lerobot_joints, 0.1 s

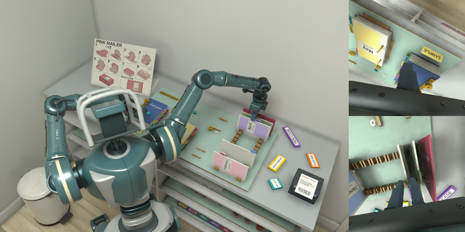R joints 143 46 80 70 -135 -77 38, 70 -739 159, 1 1 -100, 49 -87 -1, 16. L joints 118 -10 -100 91 -71 52 -130, 332 -222 147, 9 -41 -91, 76 62 -20, 0. Torso joints 267. Base. Camera -722 157 1233, 64 -34 -69, -47 -88 1
{"right_j1.pos": 142.9, "right_j2.pos": 45.7, "right_j3.pos": 80.5, "right_j4.pos": 69.7, "right_j5.pos": -134.7, "right_j6.pos": -76.8, "right_j7.pos": 37.7, "right_grip.pos": 14, "left_j1.pos": 117.8, "left_j2.pos": -9.8, "left_j3.pos": -100.4, "left_j4.pos": 91.0, "left_j5.pos": -71.1, "left_j6.pos": 52.3, "left_j7.pos": -130.0, "left_grip.pos": 0, "t1.pos": 267.0, "forward.pos": 0.0, "left.pos": 0.0, "turn_left.pos": 0.0}

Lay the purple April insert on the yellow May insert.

{"right_j1.pos": 142.8, "right_j2.pos": 48.1, "right_j3.pos": 82.3, "right_j4.pos": 69.8, "right_j5.pos": -134.8, "right_j6.pos": -73.8, "right_j7.pos": 37.2, "right_grip.pos": 14, "left_j1.pos": 117.8, "left_j2.pos": -9.7, "left_j3.pos": -100.4, "left_j4.pos": 91.1, "left_j5.pos": -71.1, "left_j6.pos": 52.3, "left_j7.pos": -130.0, "left_grip.pos": 0, "t1.pos": 267.0, "forward.pos": -0.1, "left.pos": 0.1, "turn_left.pos": 0.0}
